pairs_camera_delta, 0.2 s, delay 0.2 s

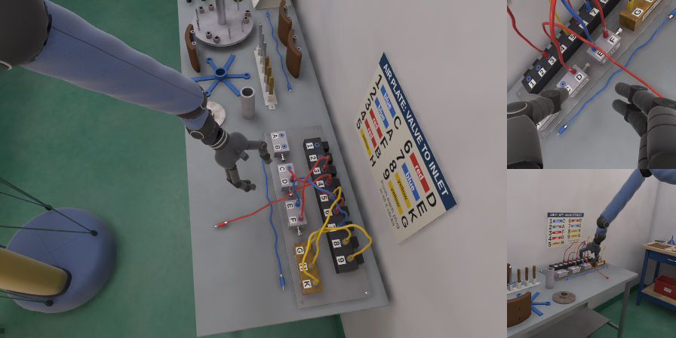R 12 8 1013, 57 48 67, -60 80 -5, 72, tips 0 -48 176, 15 46 178, -15 46 178. Base. Camera 1041, -1 -47 -88

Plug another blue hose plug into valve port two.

position x=-5 y=-83 z=+50 rotation rx=+7.9 ry=-4.7 rz=+19.9 thumb thumb_x=+0 thumb_y=+0 thumb_z=+1 index index_x=+0 index_y=+0 index_z=+0 middle middle_x=+0 middle_y=+0 middle_z=+0 | base forward=+0 left=+0 turn_left=+0.0
